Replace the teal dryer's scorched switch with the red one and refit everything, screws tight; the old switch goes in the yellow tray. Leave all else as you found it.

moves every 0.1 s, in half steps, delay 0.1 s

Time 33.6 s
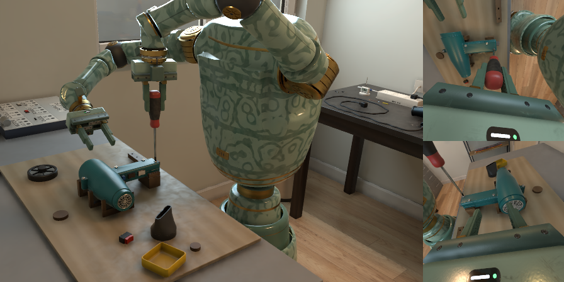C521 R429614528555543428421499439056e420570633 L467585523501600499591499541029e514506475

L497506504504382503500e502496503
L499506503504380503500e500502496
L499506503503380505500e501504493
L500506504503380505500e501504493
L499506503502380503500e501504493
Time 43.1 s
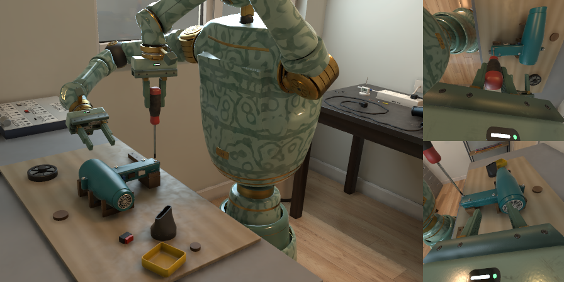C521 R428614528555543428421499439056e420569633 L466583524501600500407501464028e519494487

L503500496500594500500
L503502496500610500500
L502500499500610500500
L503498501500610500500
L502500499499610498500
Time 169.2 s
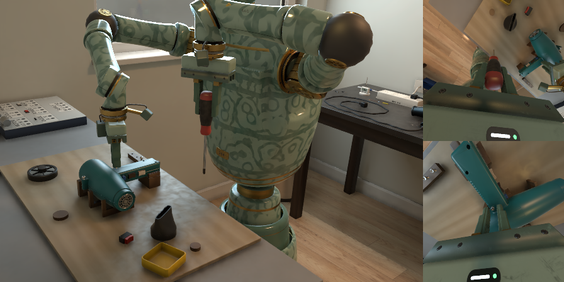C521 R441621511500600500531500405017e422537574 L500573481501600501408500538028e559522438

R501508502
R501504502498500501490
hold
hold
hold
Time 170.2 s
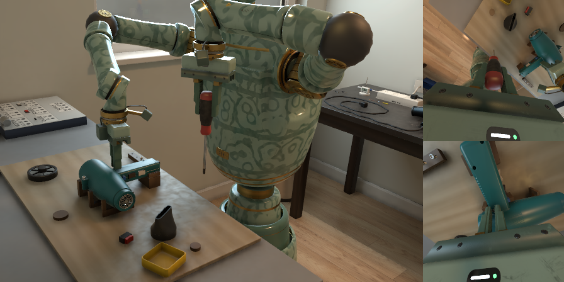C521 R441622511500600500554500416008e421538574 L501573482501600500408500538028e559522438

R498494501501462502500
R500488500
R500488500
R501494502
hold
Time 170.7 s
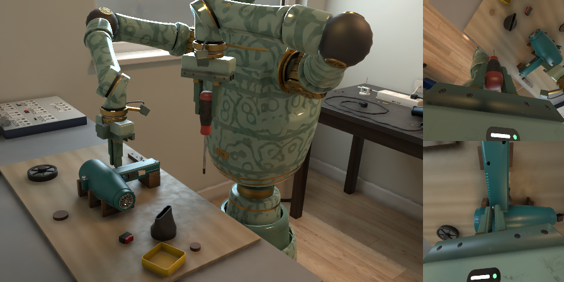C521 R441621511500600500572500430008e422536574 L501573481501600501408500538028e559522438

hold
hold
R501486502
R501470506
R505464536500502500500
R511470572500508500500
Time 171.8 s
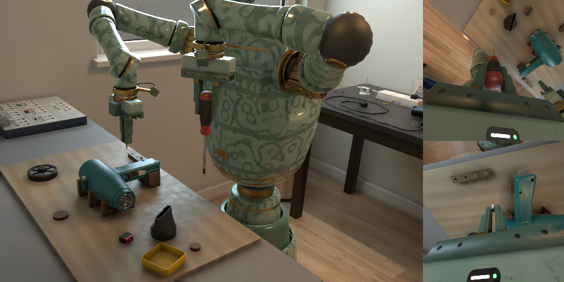C521 R445614538500600499564500423008e417530596 L500573481501600501408500538028e559522438

R513546592502506499500
R510552570
R507548549
R505536534e494534526
R505522520e496530521 Le498508497
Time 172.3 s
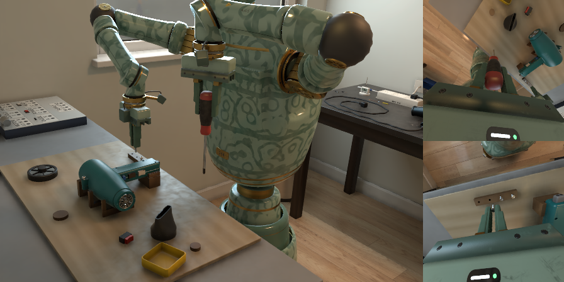C521 R447626557500600500562500421008e415536612 L500573481501600501408500538028e559522438

R501510511
hold
hold
hold
hold
R500510500
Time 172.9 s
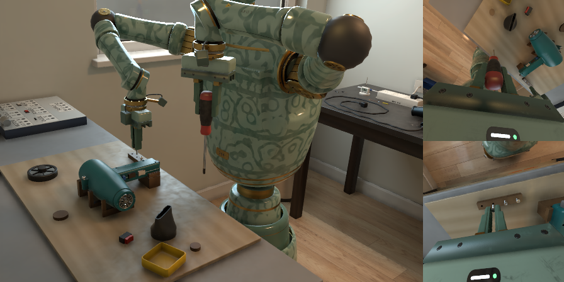C521 R448628559500600500561500421008e415540614 L501573481501600500408500538028e558523438

R497518499
R497518499498500501500
R500512500e497516504
Re499520503
hold
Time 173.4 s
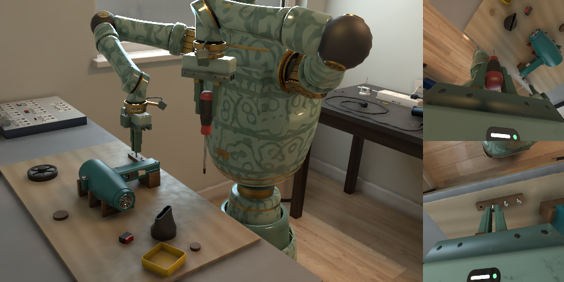C521 R447631559499600499562500421008e414542614 L501573482500600500408500538028e558523438

hold
hold
R499510503
hold
hold
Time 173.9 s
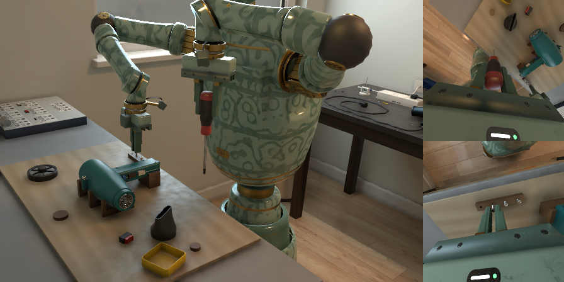C521 R447631559499600499562500421008e414543615 L501573481501600501408500538028e558523438

R501502502
R501494502
R501488502
R501482502
hold
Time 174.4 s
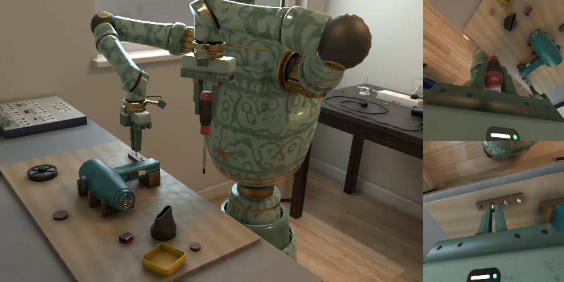C521 R447629559500600499561500421008e415543615 L500573481501600501408500538028e558523438

hold
hold
hold
R503498501
hold
hold
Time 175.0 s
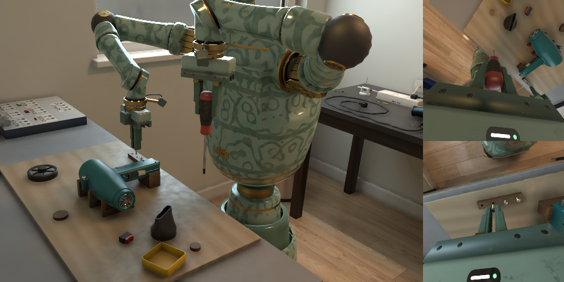C521 R447628559500600499561500421008e415542616 L501573481501600500408500538028e558523438

hold
R501508502497500502500
R504514503494500506500
R504514503
R503512501
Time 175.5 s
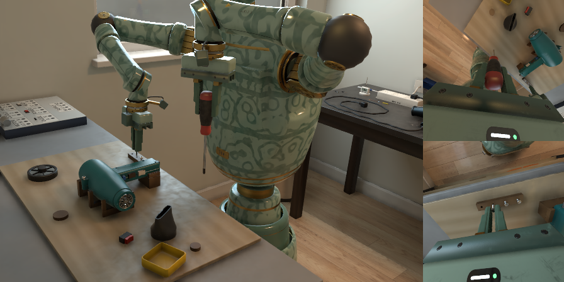C521 R448630559497600497562499421008e415543616 L500573482501600501408500538028e558523438

hold
hold
hold
R500508500
R500518500
R501514502
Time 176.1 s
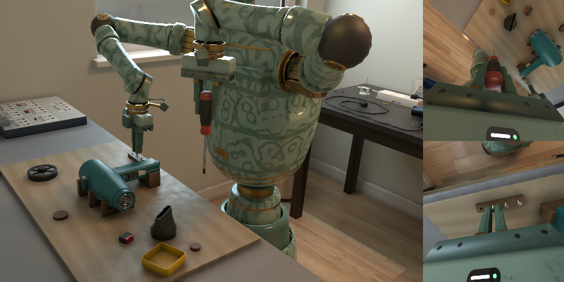C521 R448632559497600497561499421008e414545615 L501573481501600500408500538028e558523438

R501504502500500500510
R503498501500500500509
hold
R500490500
R498478497
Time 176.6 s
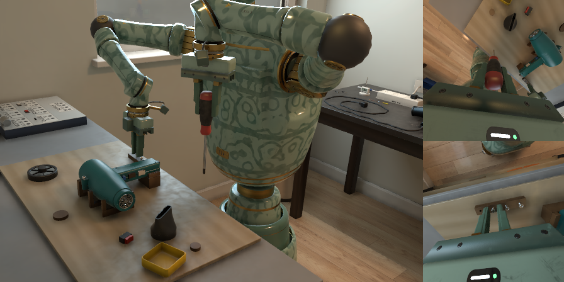C521 R448634559497600497562499421017e414546615 L501573481501600501408500538028e558523438

R495446482500502500500
R488422463500504500500
R479424438502506499500
R472442422501508497500
R467462409501508497500
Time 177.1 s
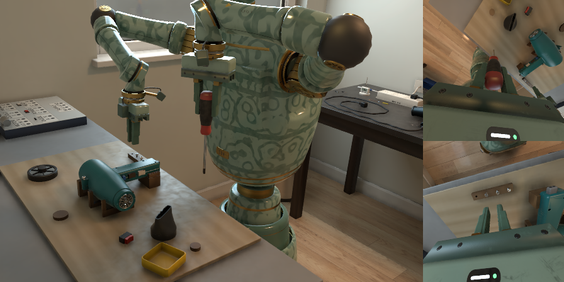C521 R445620551497600497559499420017e415537612 L501573482501600500408500538028e558523438

R464476403500508500500
R465486401500508500500
R465494401500510500500
R463498402500510500500
R465500401500508500500
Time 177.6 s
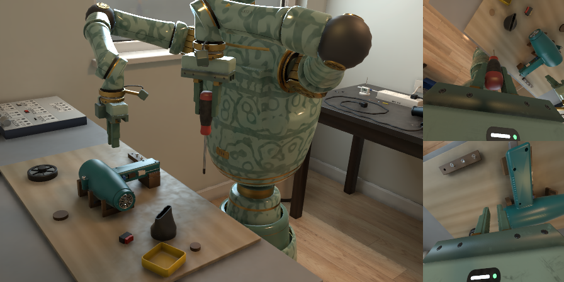C521 R435614525499600499553500415017e417535592 L501573481501600500408500538028e558523438

R465504401500508500500
R464508403500510500500
R467512417500508500500
R476516438498506501500
R484516459
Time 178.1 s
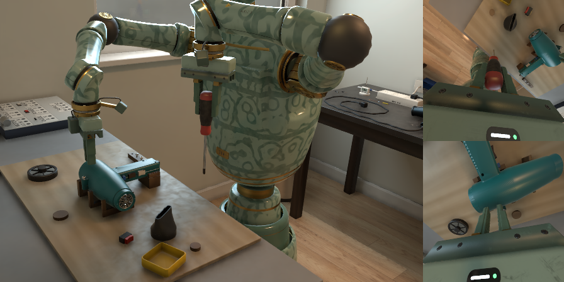C521 R426615500501600501545500411017e424540569 L500573481501600500408500538028e558523438

R488514475498502501500
R494510490
hold
hold
hold
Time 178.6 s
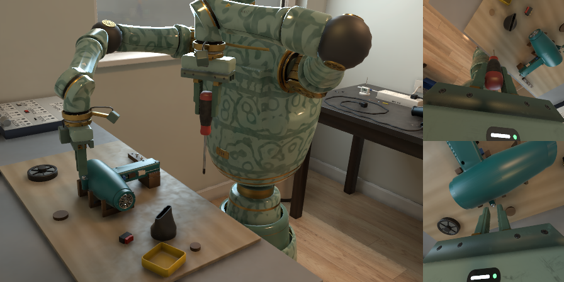C521 R423618493500600500544500410017e427544563 L500573481501600501408500538028e558523438

hold
R500510500
R500520500
R501520502
R501516502
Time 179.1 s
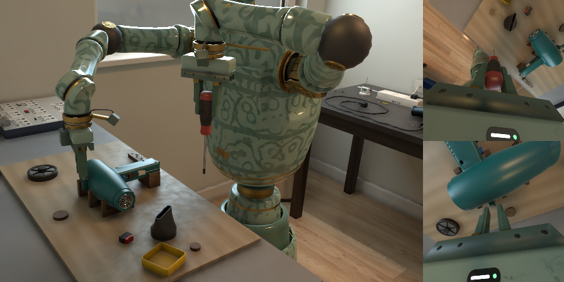C521 R423620493500600500544500410017e427545563 L501573481501600501408500538028e558523438

hold
R500502500500498500490
hold
hold
hold
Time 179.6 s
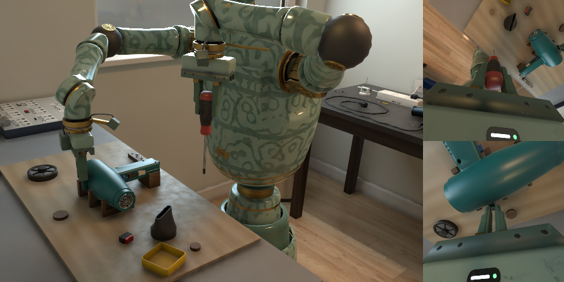C521 R423623493500600500545500410008e427546562 L501573481501600501408500538028e558523438

R501498502500498500500
R500498500500480500497
R502498499501460502504
R502498499501450502500
R502498499500452500500
R501492502500470500500
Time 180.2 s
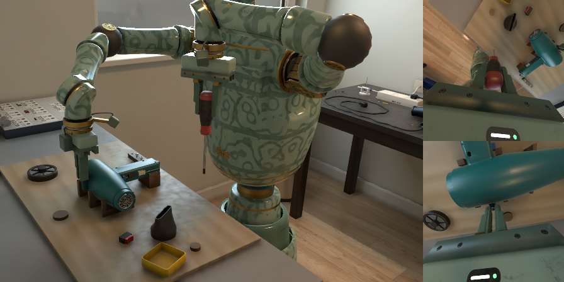C521 R424623493500600500565500424008e427546562 L500573481501600501408500538028e558523438

R501484502
hold
hold
hold
hold
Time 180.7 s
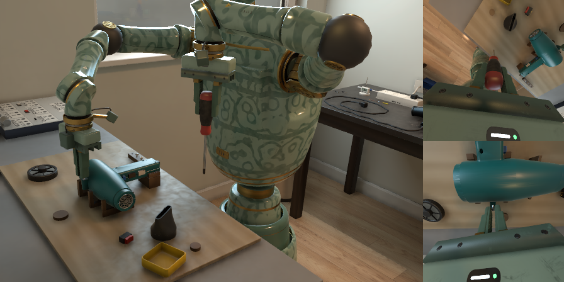C521 R424621493500600500575500433008e427545562 L500573481501600501408500538028e558523438

hold
R501484502
R503466505
R509444527500502500500
R514432554500504500500
R522448584500508500500
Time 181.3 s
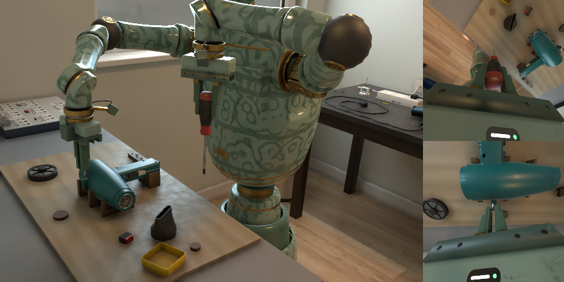C521 R424614495499600500574500433008e426540565 L500573481501600501408500538028e558523438

R527474604502510499500
R530492614501512497500
R531498616501512497500
R531506616502510499500
R531514616502510499500
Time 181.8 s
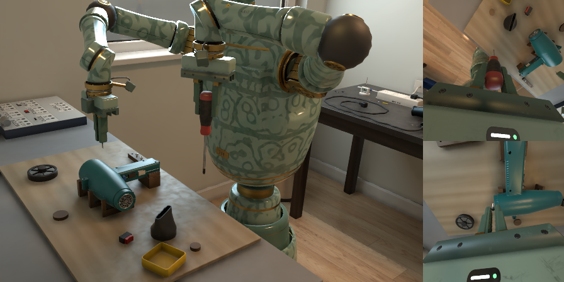C521 R431607522500600499568499427008e418531590 L500573481501600501408500538028e558523438

R530526614502508499500
R527536609502508499500
R527552602
R524564592502504499500
R521562573
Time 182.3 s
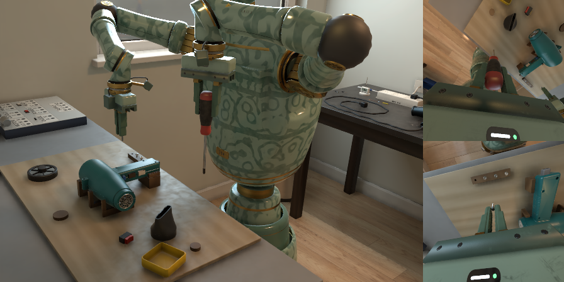C521 R439615551500600499563500422008e416536615 L500573481501600501408500538028e558523438

R516554553
R510540534
R506524522e501522518
R504512511e501520513
hold
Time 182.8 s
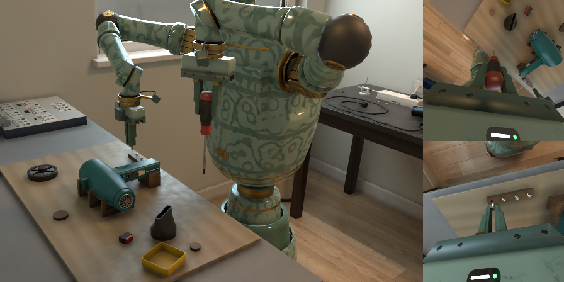C521 R442628564500600500562500421008e416544625 L501573481501600501408500538028e558523438

hold
hold
hold
R498508501
R498516501
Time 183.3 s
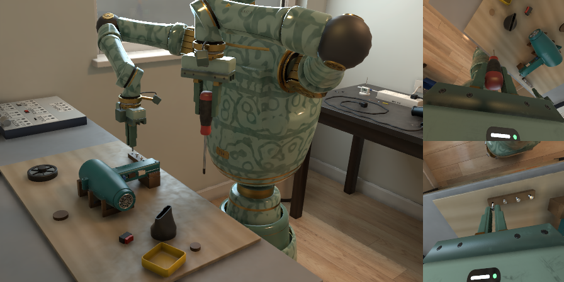C521 R443628564500600500562500421008e416545626 L500573481501600501408500538028e558523438

R498518501
R498512501
R500506500
hold
hold
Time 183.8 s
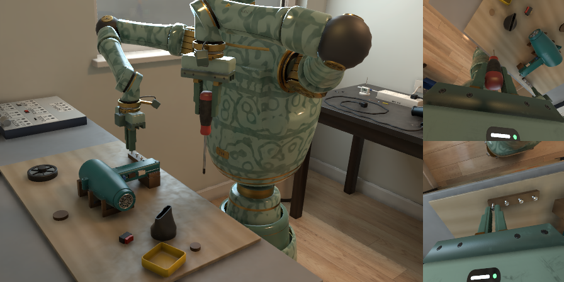C521 R442632564500600500562500421008e416547625 L500573481501600501408500538028e558523438

hold
R501508502
R501516502
R500514500
R500504500500500500510
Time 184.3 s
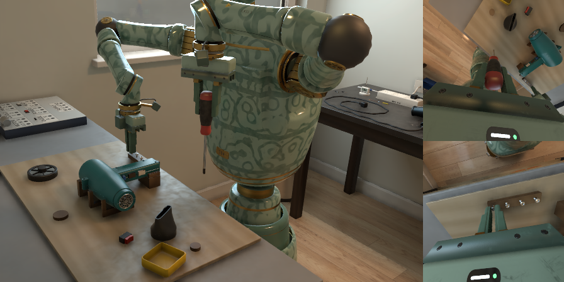C521 R442634565500600500562500421008e416548625 L500573481501600501408500538028e558523438

R500502500500500500509
hold
hold
R503496501
R501490502
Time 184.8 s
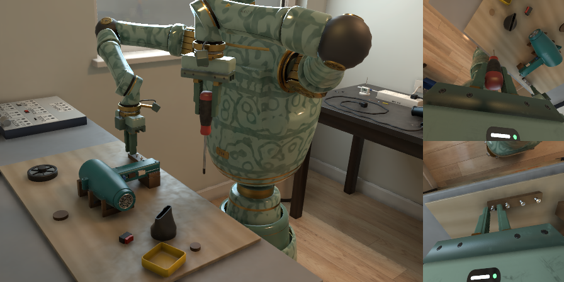C521 R442635564500600500562500421017e416548624 L500573481501600501408500538028e558523438

R499476498
R501438490500508500500
R502406476500518500500
R501414444500542500500
R497440414500564500540
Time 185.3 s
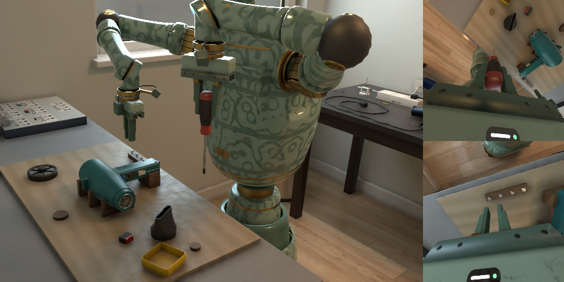C521 R442620561500600500553500415017e416543625 L501573482501600500408500538028e558523438

R498464398500576500540
R498478395500578500540
R498486395498578501540
R498492395498578501500e507504402
R499496393497578499500
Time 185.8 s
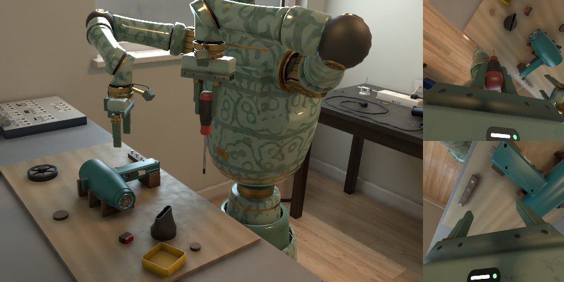C521 R441612533500600501486501401096e415540601 L500573482501600500408500538028e558523438

R496498387498578501500
R498502382498576501500
R498506382497568502500
R500514399497548502500
R500516419497528502500
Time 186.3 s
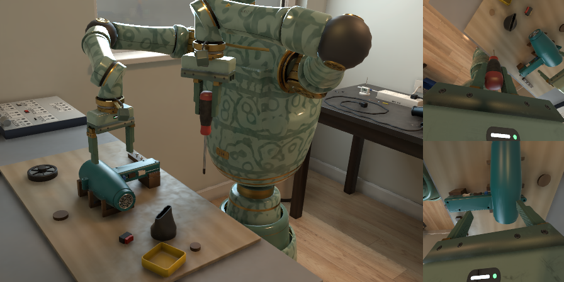C521 R440613503500600501427501432096e421544573 L500573481501600500408500538028e558523438

R499516445498512501500
R499512466
R498508485
hold
hold
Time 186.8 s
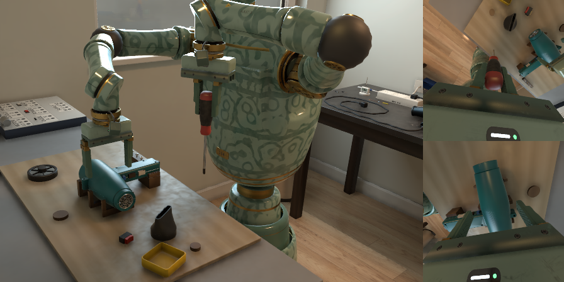C521 R441616492500600501422501438096e427548561 L500573481501600501408500538028e558523438

R498498501498500501500
hold
hold
hold
R501510502500500500494
R500520500
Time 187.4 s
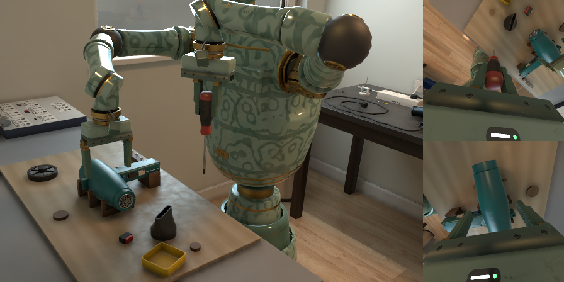C521 R440616492500600500422500438096e427548562 L500573481501600501408500538028e558523438

R500530500
R500534500
R500532500
R500526500
R500518500
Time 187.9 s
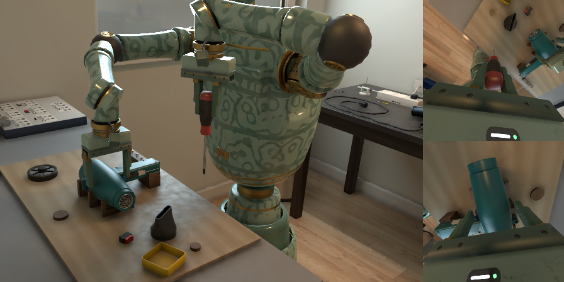C521 R440624492500600500421500438090e427552561 L500573481501600501408500538028e558523438

R500510500
R501504502
hold
hold
R500500500500500500460
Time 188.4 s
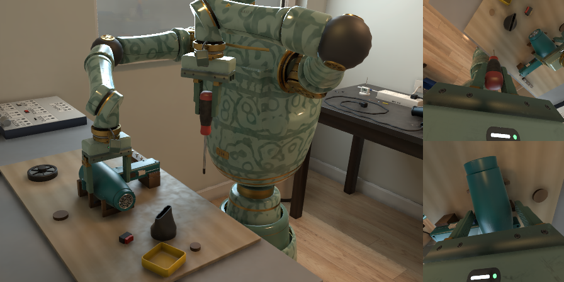C521 R440627492500600500421500438090e428554561 L500573481501600501408500538028e558523438

R500500500500500500460
R500498500500500500460
R500498500500500500490
R500498500500500500490
R501494502500500500490
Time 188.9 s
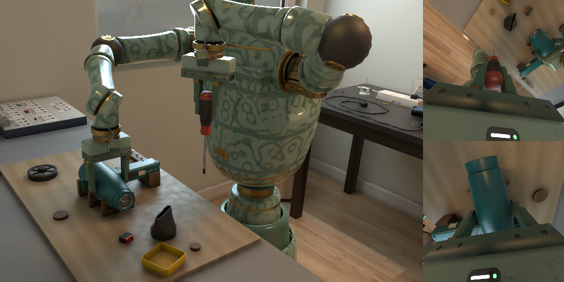C521 R440627492500600500421500438079e428554561 L500573481501600501408500538028e558523438

R501490502
R500486500
R500484500
R503472501
R501458502
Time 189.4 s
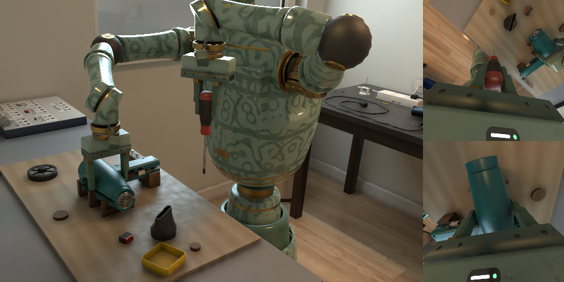C521 R440625492500600500421500438079e427553561 L500573481501600501408500538028e558523438

R501452502
R501456502
R501472502
hold
hold
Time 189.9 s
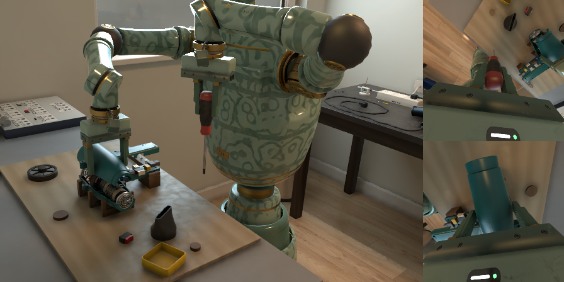C521 R440614492500600500421500438079e427546562 L501573481501600501408500538028e558523438

hold
hold
R490498519
R480498541
R466498563
R458500576
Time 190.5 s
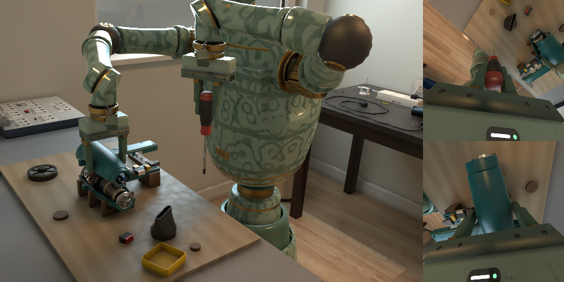C521 R438614496500600500421500438079e425546566 L501573481501600501408500538028e558523438

R457500582
R458500584
R456500585
R454504586
R455508583
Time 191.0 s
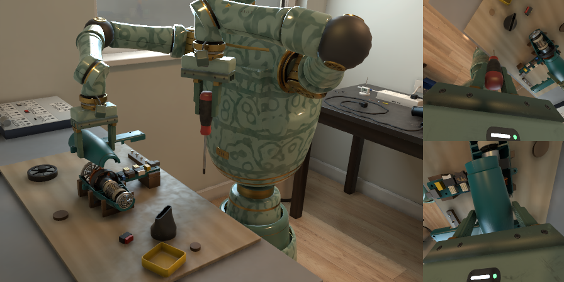C521 R426615517500600500421500438079e416544588 L500573481501600501408500538028e558523438

R457512582
R457522579
R461534573
R469556559
R478570542
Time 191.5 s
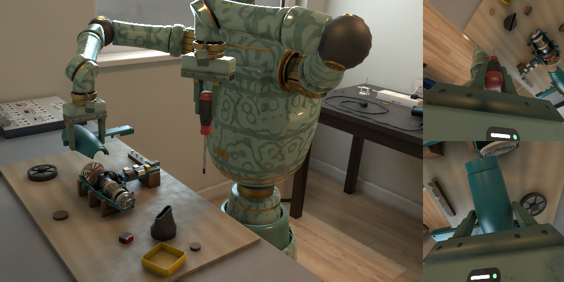C521 R414620539500600500422500438079e414546609 L500573481501600501408500538028e558523438

R486568524
R494556510
R500540504
R501528502
R500518500
